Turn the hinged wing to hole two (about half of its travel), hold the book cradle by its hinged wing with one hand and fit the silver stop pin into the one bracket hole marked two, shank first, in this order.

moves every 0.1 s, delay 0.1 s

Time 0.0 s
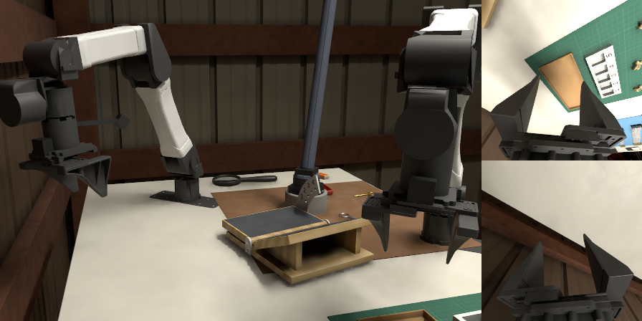C513 R430564461502600500589499455075 L561566395499600501589501455075

hold
R501499497498494502500 L497497503498501500500
R502497492494485506496 L491493509496502500493
R509495489490473509500 L480489521493506500500
R520494486486461512497 L468485536491510500494
R534490487483450515500 L456478555489516501500
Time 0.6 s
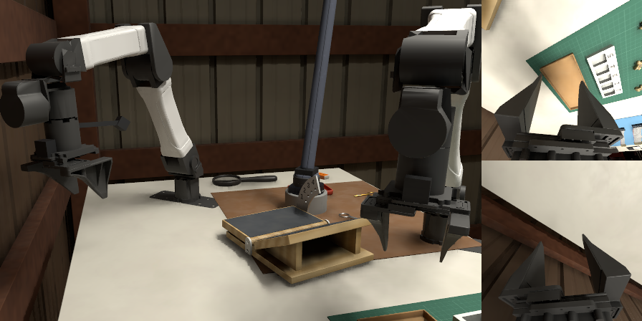C513 R431565460500600499593500463068 L559566397499600500588501453062

R545488488480441517497 L450473571488521503494
R552488491479436518500 L453472584488524504500
R556489495479433519496 L461473594488526505493
R555492498478432520500 L473477600488527506500
R554495499477432521497 L484481603489528508494
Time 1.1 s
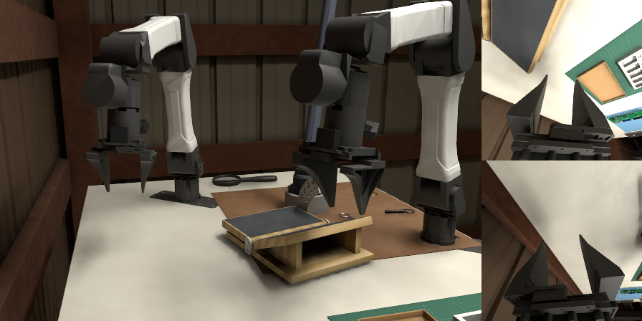C513 R450563460493597478597512523061 L543558423493599490571498429049

R553500501475433521500 L495487604489529510500
R554503503474434522500 L502493605490531513497
R554507504473435522500 L510502604492533516500
R555508505471436522500 L516511603494536520500
R555510507470438520500 L520523599497537521500
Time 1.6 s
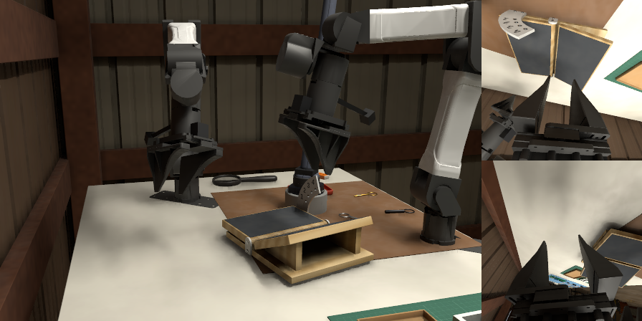C513 R472566466502588453548541578058 L543555464474596489531498405040

R553512509470441519497 L522534592500536521500
R550513511471446517497 L520544581501533518500
R547514513473451515500 L516552568502528515500
R541513514476458512500 L513552555503523512500
R534512513478464510500 L512548543503519510500
